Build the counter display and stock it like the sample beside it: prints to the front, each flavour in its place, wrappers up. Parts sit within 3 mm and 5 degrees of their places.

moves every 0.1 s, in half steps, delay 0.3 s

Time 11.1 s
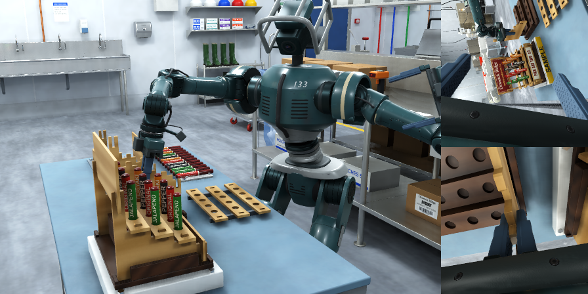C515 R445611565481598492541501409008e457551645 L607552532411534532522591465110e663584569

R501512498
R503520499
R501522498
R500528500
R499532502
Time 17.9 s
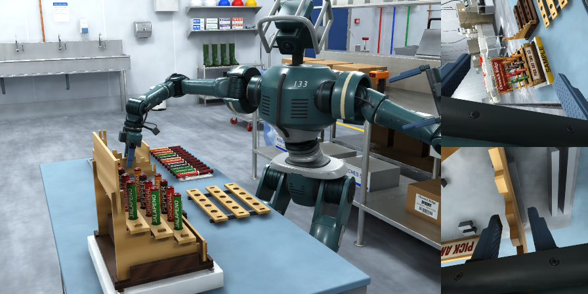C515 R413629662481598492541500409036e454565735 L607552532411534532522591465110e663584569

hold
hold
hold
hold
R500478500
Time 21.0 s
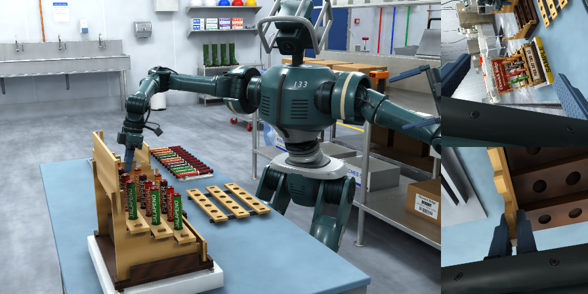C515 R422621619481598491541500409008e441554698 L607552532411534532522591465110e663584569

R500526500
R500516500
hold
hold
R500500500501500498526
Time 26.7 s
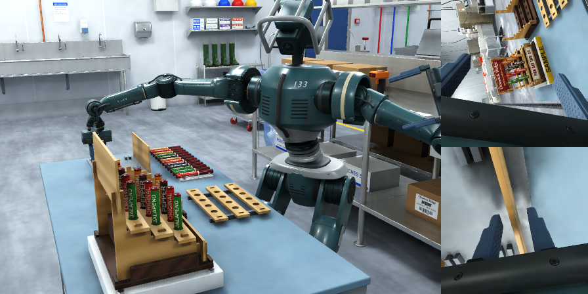C515 R377636697500600501409501459034e446564720 L607552532411534532522591465110e663584569

hold
R500500500501500498466
hold
hold
hold
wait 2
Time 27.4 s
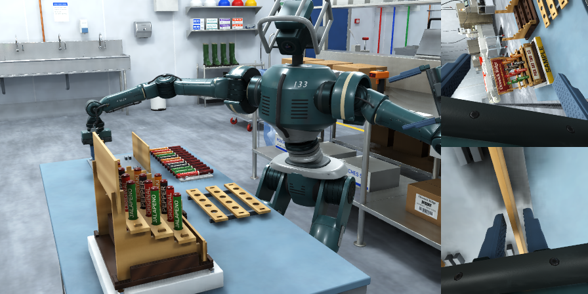C515 R377636697501600501409501459020e446564720 L607552532411534532522591465110e663584569

hold
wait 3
R500478500
R504456498497500501500
R519440489
R541438481500500500500
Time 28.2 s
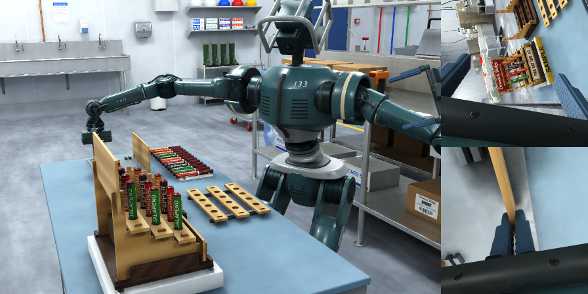C515 R377636697501600501409501459005e446564720 L607552532411534532522591465110e663584569

R567446467
R586458455
R594470446
R596476440
R593480437
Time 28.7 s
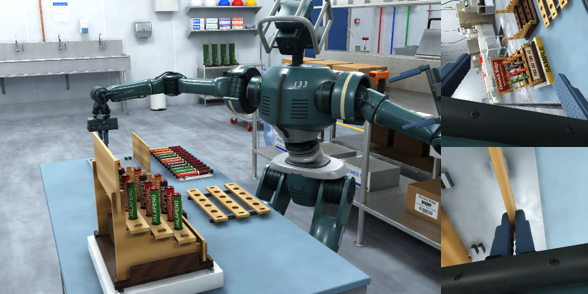C515 R387622691500600501409500459005e451563729 L607552532411534532522591465110e663584569

R592482431
R590486427
R586488422
R582490417
R577492414
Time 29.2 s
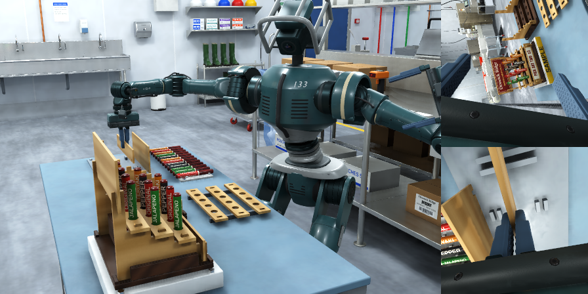C515 R411616675500600500409500459005e455565736 L607552533411534532522591465110e663584569

R572494411e473474447
R567494407e469468434
R564496405e469460423
R560498403e470468417
R555498400e474468407
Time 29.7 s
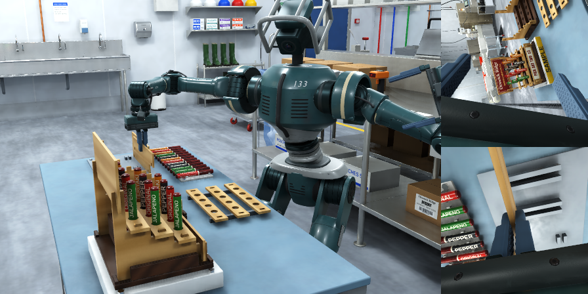C515 R431613653500600501409501459005e450562728 L607551532411534532522591465110e663584569

R552504398e480468399
R546506396e486476393
R546508396500498500500e493480393
R543514397
R538522401
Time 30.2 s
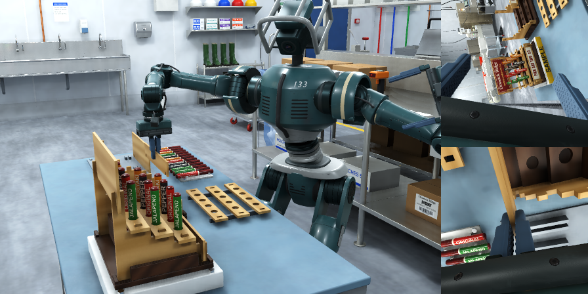C515 R446614628500600501409501459005e443552705 L607552532411534532522591465110e663584569

R527528422
R518532447
R508522477
R503508492
hold
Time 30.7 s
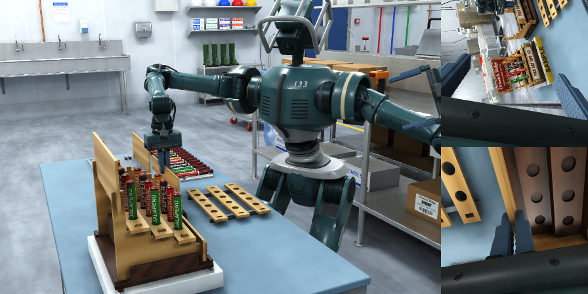C515 R455619604500600502409501459005e443550678 L607552532411534532522591465110e663584569

hold
R498506503
R496514502
R496522502497500501500
R499526502
R500526500
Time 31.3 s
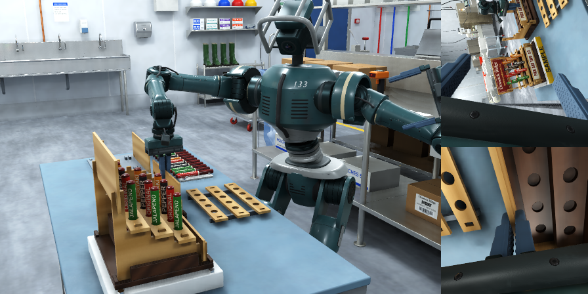C515 R456622602500600501409501459005e443552674 L607552532411534532522591465110e663584569

R500526500
R501524498
R500524500
R500522500
R500520500
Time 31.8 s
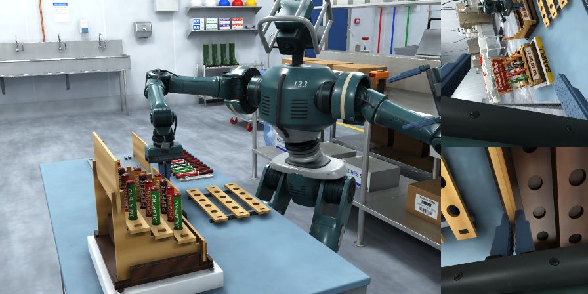C515 R455628602500600500409500459005e443554675 L607552532411534532522591465110e663584569

hold
hold
hold
R500502500500500500540
R500502500500500500540
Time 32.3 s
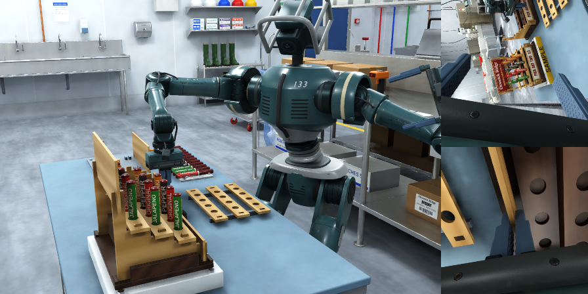C515 R455633602500600500409500459005e443557674 L607552532411534532522591465110e663584569

R500502500500500500540
R500500500500500500540
R500500500500500500532
hold
hold
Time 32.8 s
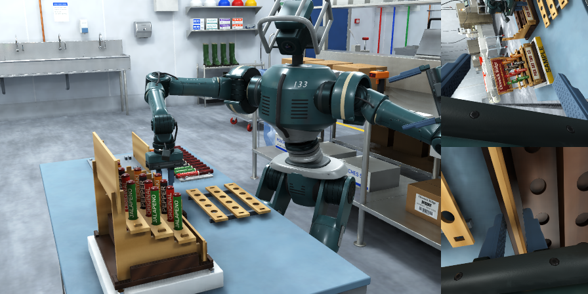C515 R455633602500600500409500459028e443557673 L607552532411534532522591465110e663584569

hold
hold
hold
R499480502
R500460500
R506444499e502474504
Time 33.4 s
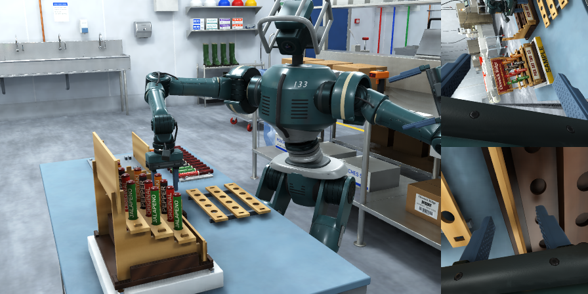C515 R455633602500600500409500459056e443557673 L607552532411534532522591465110e663584569

R515446495501502498500e504468500
R546466487
R578492479
R596512474500502500500
R597526472
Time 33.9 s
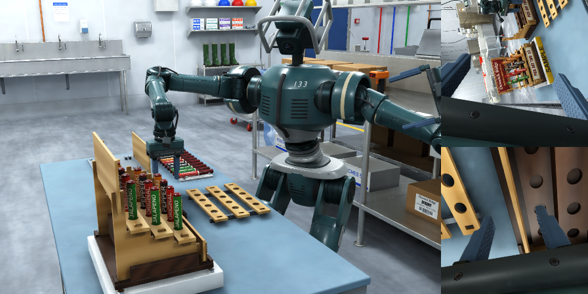C515 R457622602500600500409500459056e443552674 L607552532411534532522591465110e663584569

R593540474500502500500
R583550478
R557552485
R532544492
R511526498500502500500
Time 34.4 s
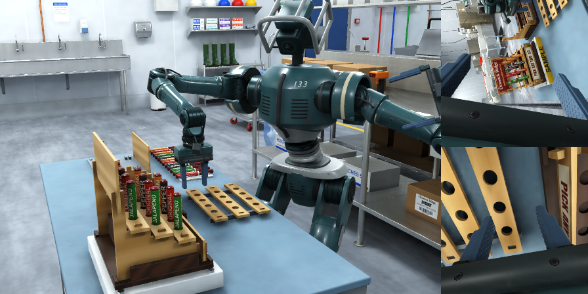C515 R481628595500600501408500461056e447552661 L607552532411534532522591465110e663584569

hold
hold
R500500500
R500502500
R500516500
R498530499
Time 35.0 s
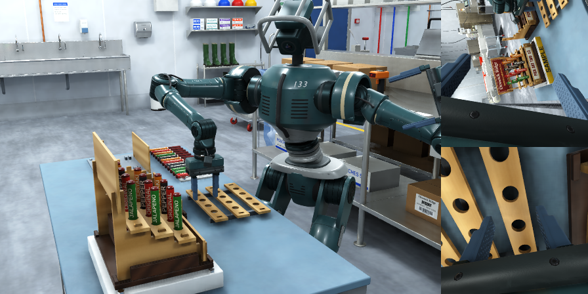C515 R487635594500600501408500462056e450556654 L607552532411534532522591465110e663584569

R498534499e503512492
R500528500e503506495
R502518501
hold
hold
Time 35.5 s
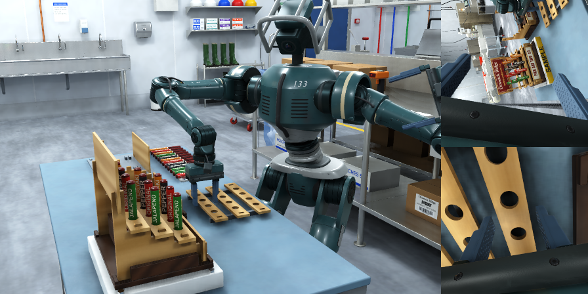C515 R487641594500600501408500462056e450559653 L607551532411534532522591465110e663584569

hold
R500500500499498497460
R500500500499500497460
R498500499500500500460
R500500500500500500460
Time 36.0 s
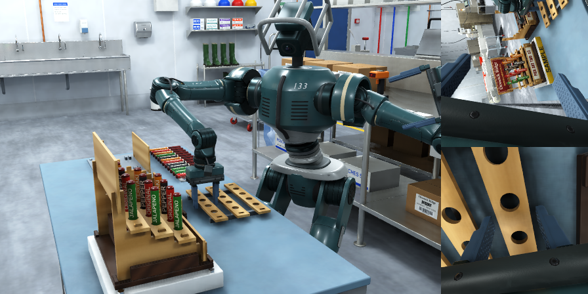C515 R487642594500600501408500461055e451559653 L607552532411534532522591465110e663585569

R500500500500500500490
R500500500500500500490
R500500500500500500490
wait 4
R498480499
R496458500501500503500
R480434501
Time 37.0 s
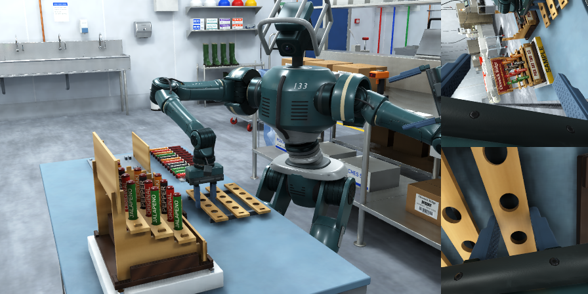C515 R487642594501600501408501461039e450559653 L607552532411534532522591465110e663585569

R462424507
R438430508500498500500
R418444509
R405460510500498500500
R400472511
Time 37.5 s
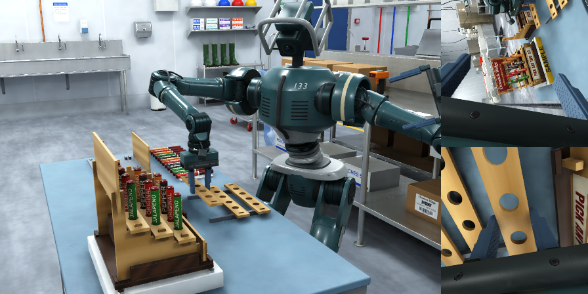C515 R482629594500600501408500461039e449554657 L607552532411534532522591465110e663585569

R399484513500498500500e489496536
R403492511
R420502510
R444508506
R472506503502498501500
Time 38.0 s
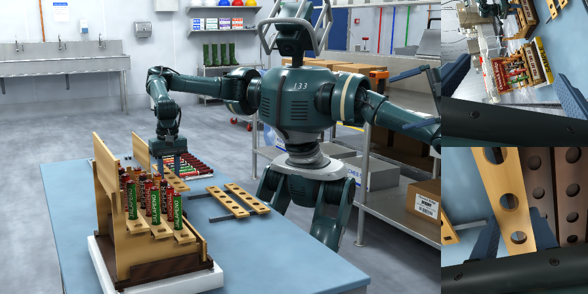C515 R457620597500600501409500459039e445551669 L607552532411534532522591465110e663585569

R490502501
hold
hold
R500504500498502499500
R500508500
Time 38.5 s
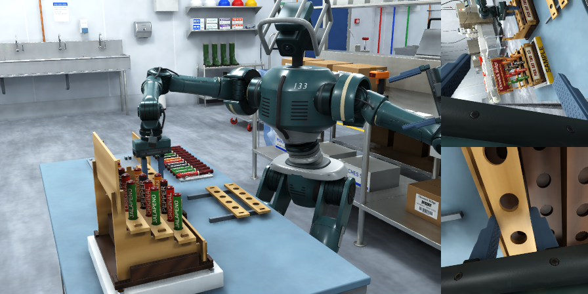C515 R447621598500600501409500458039e444553672 L607552532411534532522591465110e663585569

R500512500
R500514500
R500514500
R502514501
R500516500500500500500
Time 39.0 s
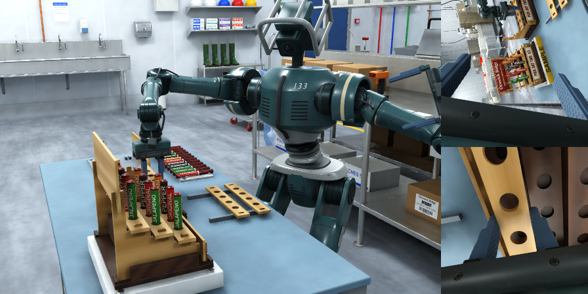C515 R447623598500600501409501459039e444553672 L607552532411534532522591465110e663585569

R500514500
R500508500
hold
hold
R500502500498500499513
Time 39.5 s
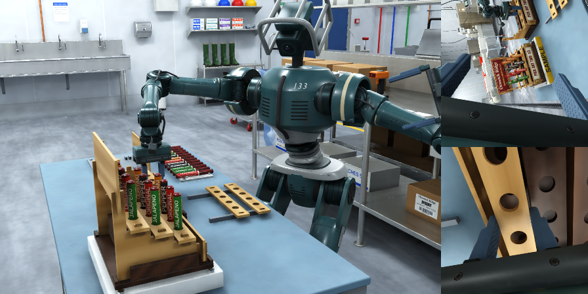C515 R447627598501600500409501459039e444555672 L607552532411534532522591465110e663585569

hold
R500500500
hold
hold
hold
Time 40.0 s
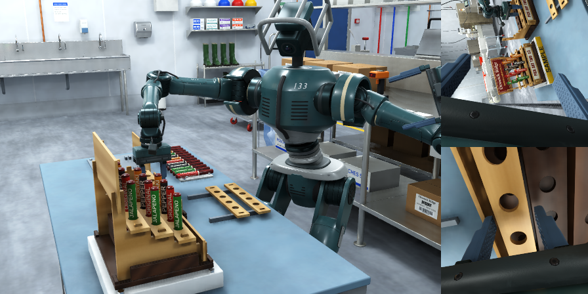C515 R447627598501600500409501459052e444555672 L607552532411534532522591465110e663585569

R500478500
R507460500
R538458501502500501500
R572472503502502501500
R595492504
R605510503e509490475
R608524503e511492469
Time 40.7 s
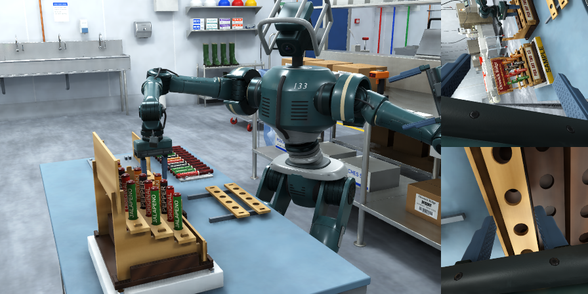C515 R450621598501600500409501459052e444553672 L607552533411534532522591465110e663585569

R605530503501502498500
R602534504
R602538504
R600542503500500500500
R596544502500502500500
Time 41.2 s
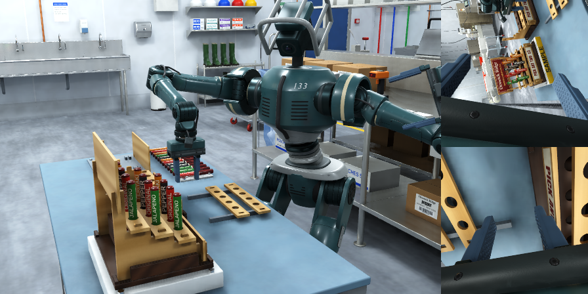C515 R476624599500600501408500460052e446550666 L607552532411534532522591465110e663585569

R576542504
R551536502
R525522502
hold
R500500500
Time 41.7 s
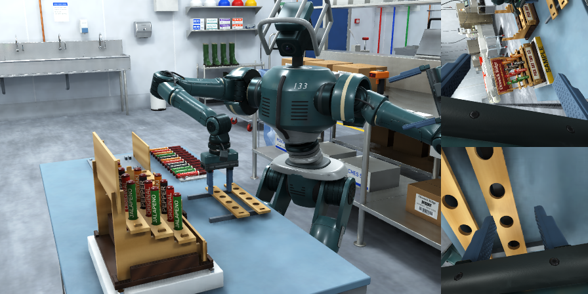C515 R500634600500600501408500461052e452554652 L607552532411534532522591465110e663585569

hold
R500502500500500500504
R500514500
R498528499
R498534499
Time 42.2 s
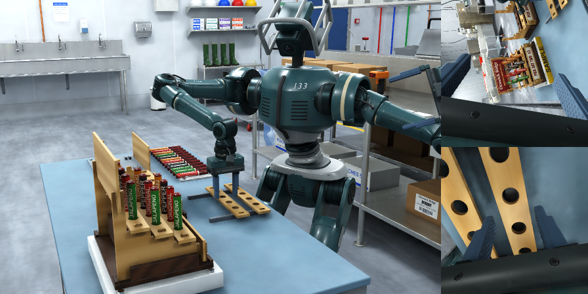C515 R503637600500600501408500461053e453556650 L607552532411534532522591465110e663585569

R500530500e505508492
R500518500e503504495
hold
hold
hold
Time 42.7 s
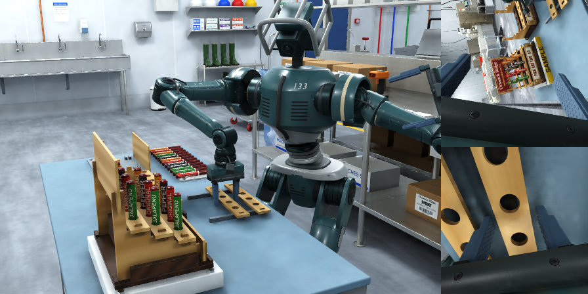C515 R503644600500600501408500461056e453559648 L607552532411534532522591465110e663585569

R500500500500500500460
R500500500500500500460
R500500500500500500460
R500500500500500500460
R500500500500500500490
R500500500500500500490
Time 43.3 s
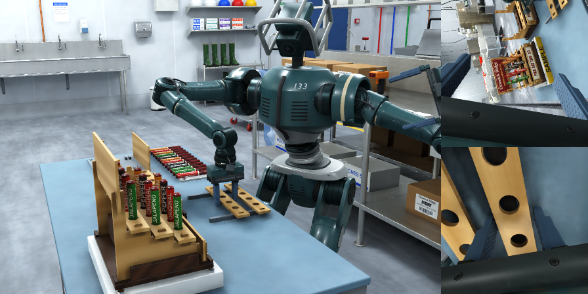C515 R503644600500600501408500461044e454559648 L607552532411534532522591465110e663585569

R500500500500500500490
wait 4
R497480501
R488460500
R460446496
R431444493
R411446490500498500500
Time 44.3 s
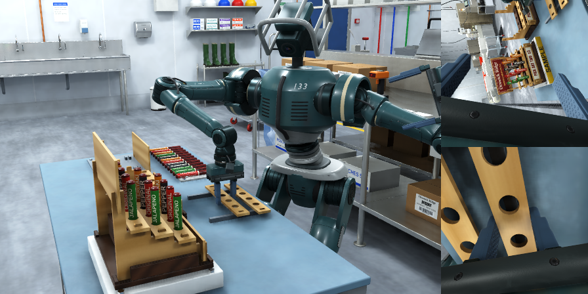C515 R503641600500600501408500461039e453558648 L607552532411534532522591465110e663585569

R402452489
R399456490
R399460490
R399462490500498500500e490490530
R398466489e494488525
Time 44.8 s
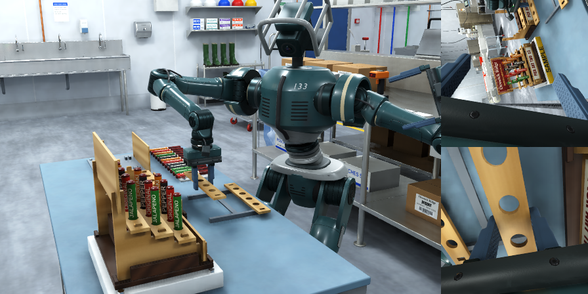C515 R483628598500600501408500460039e448553660 L607552532411534532522591465110e663585569

R396468488
R398472489
R395474489
R399484490499498502500
R418498490
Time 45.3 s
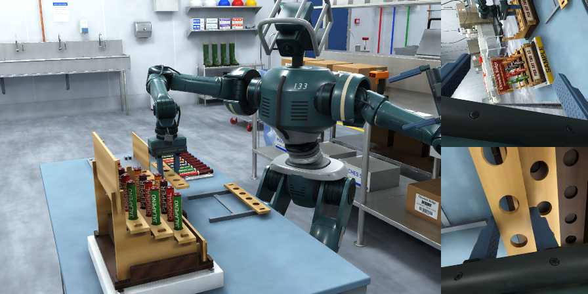C515 R457619595501600501409501460039e445550668 L607552532411534532522591465110e663585569

R443510492
R472510496
hold
R500500500
hold
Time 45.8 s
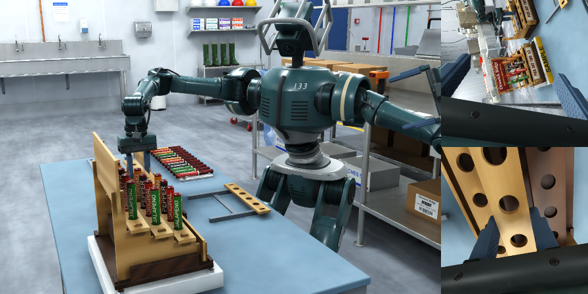C515 R436617593500600501409501459039e445553667 L607552532411534532522591465110e663585569

hold
R500504500
R500508500
R500512500
R500512500
R500514500
R500516500
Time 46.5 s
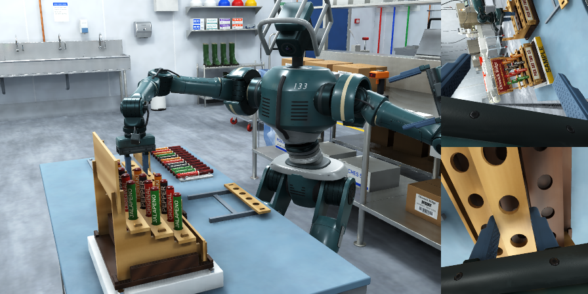C515 R435618593500600500409500459039e445553667 L607552532411534532522591465110e663585569

R500516500
R502514501
hold
hold
hold
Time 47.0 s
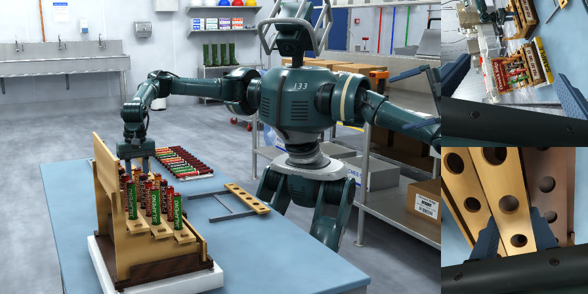C515 R435622593500600500409500459039e445555667 L607552532411534532522591465110e663585569

R500500500500500500517
hold
hold
hold
hold
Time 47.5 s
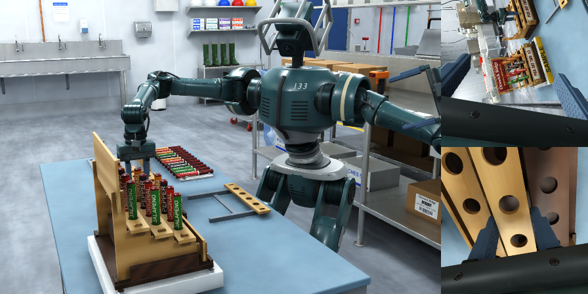C515 R436623593500600501409500459046e445555667 L607552532411534532522591465110e663585569

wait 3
R500480500
R509460501
R543456507501502498500
R581468514
R605486518e500476514
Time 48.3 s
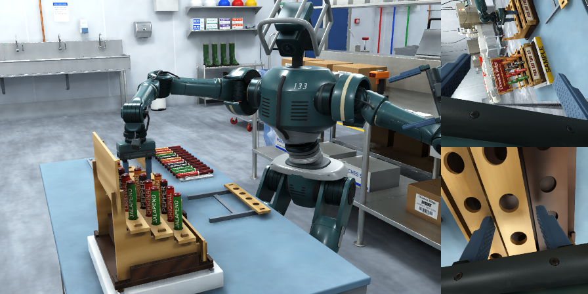C515 R436620593500600500409500459056e445555667 L607552532411534532522591465110e663585569

R612502518
R614512519
R614518519
R614520519500502500500
R614524519
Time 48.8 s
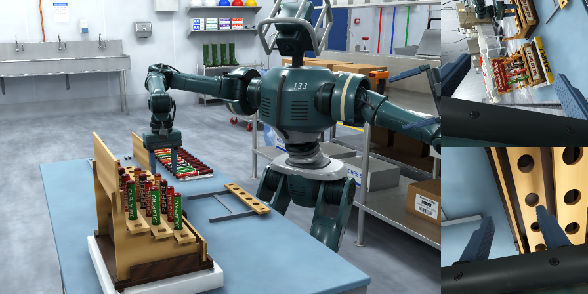C515 R458616597500600501409501460056e445549670 L607552532411534532522591465110e663585569

R612526518e516494460
R611530517
R610532518
R610536518
R606542516500502500500
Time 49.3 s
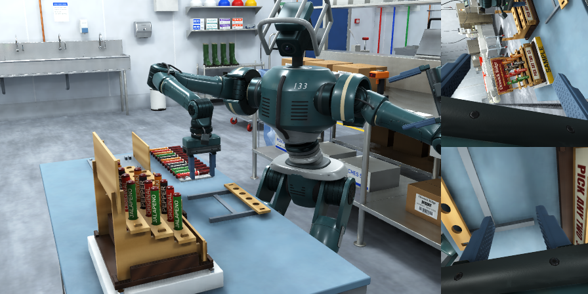C515 R488622602500600501408500460056e447548664 L607552532411534532522591465110e663585569

R599548516
R577548514
R551542509
R526526505
hold
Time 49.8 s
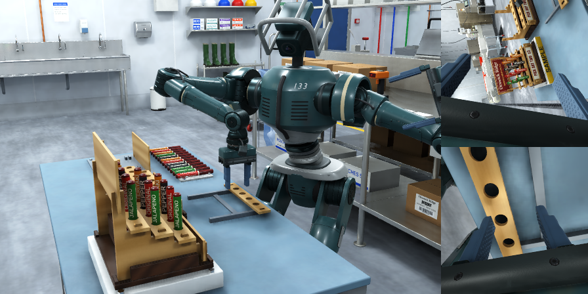C515 R515632606499600501408500461056e456551647 L607552532411534532522591465110e663585569

hold
hold
hold
R498516499
R498530499e500510496
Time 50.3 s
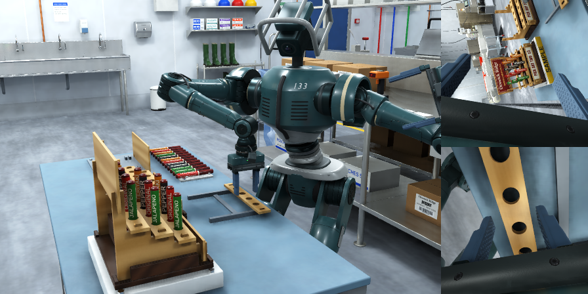C515 R520637607499600501408500461056e459554642 L607552532411534532522591465110e663585569

R498536499
R500530500
R500518500
hold
hold
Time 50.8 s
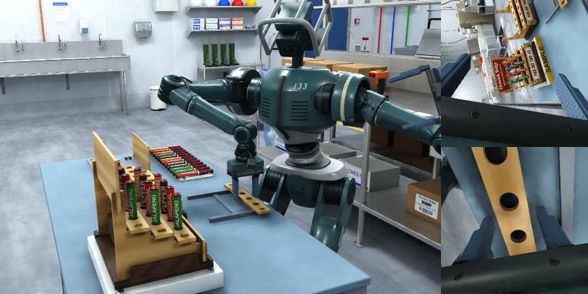C515 R519643607500600501408500461056e459556641 L607552532411534532522591465110e663585569

hold
R500500500500500500460
R500500500500500500460
R500500500500500500460
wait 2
R500500500500500500460
R500500500500500500460
R500500500500500500490
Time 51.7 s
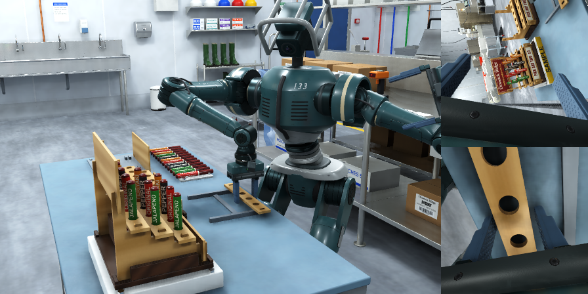C515 R519644607500600501408500461047e460558640 L607552532411534532522591465110e663585569

R500500500500500500490
R500500500500500500490
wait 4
R496480500
R485458497
R453446491
R423446483
R403450480
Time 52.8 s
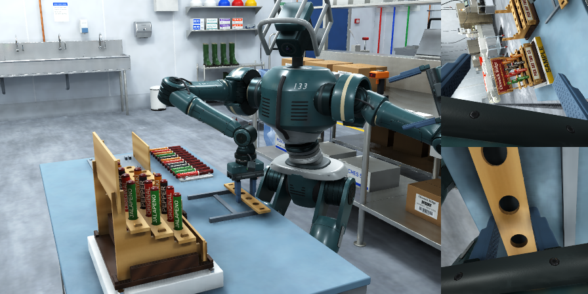C515 R519643607500600501408500461039e459557641 L607552532411534532522591465110e663585569

R399454480
R396460480500498500500
R394462479e478484552
R393464478
R393464478
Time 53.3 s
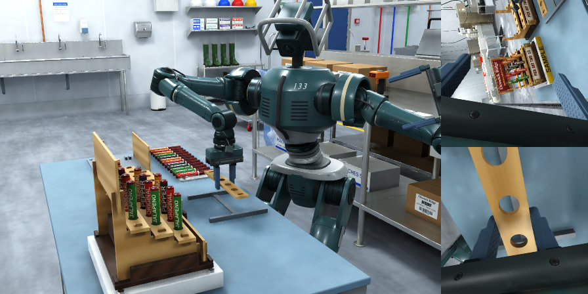C515 R500630603500600501408500461039e451551655 L607552532411534532522591465110e663585569

R394466479
R394468479
R393470478
R393472478500498500500
R393474478
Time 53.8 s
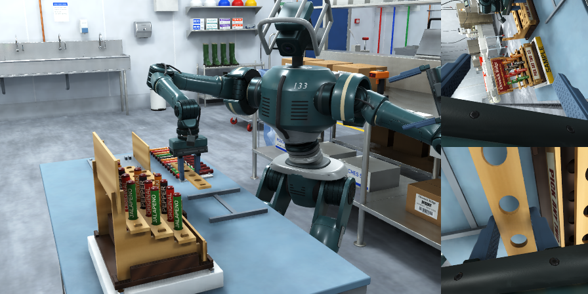C515 R472620598500600501408501460039e446549666 L607552532411534532522591465110e663585569

R393474478
R391478477
R395484478501498503500
R414498482
R437508488
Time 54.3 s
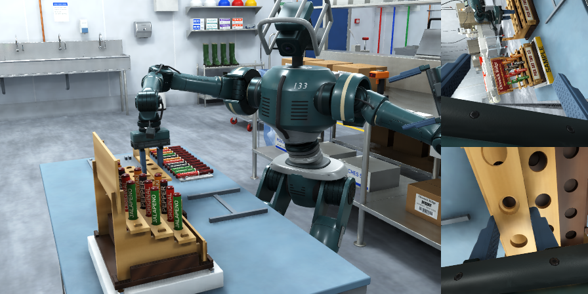C515 R444613592501600501408502460039e446550667 L607552532411534532522591465110e663585569

R467508493
R489502498499500502500
hold
hold
R498504496
